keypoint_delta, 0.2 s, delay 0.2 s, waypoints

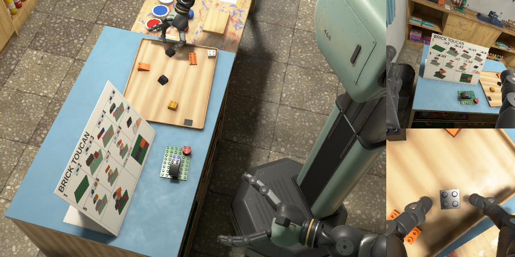R -72 1323 1252, -32 89 -33, -71 0 70, 46, tips 0 -33 144, 23 102 129, 0 31 146, -23 99 133. L 117 900 355, -88 25 41, 35 -26 90, 126, tips 0 76 145, 23 -74 147, 0 -74 147, -23 -74 147. Base. Camera 2166, 2 85 53, 100 -2 0

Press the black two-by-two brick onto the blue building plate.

R501527501496499502502499495t500499500i500500500m500500500r500504496 L500500500499500500499500500 B500500500
